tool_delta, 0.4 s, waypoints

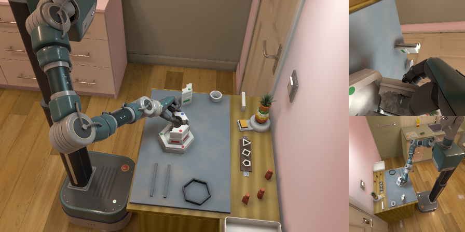R 38 1068 937, 69 72 -6, 9 0 100, 14, tips 15 32 124, 24 62 125, 6 59 126, -10 43 56, -22 42 51. Base. Camera 1178, 2 75 66, 100 -2 0

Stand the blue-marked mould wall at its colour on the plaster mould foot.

R503491503500498500486t501512496i499496498m500493497r500500500l501499501 B500500500
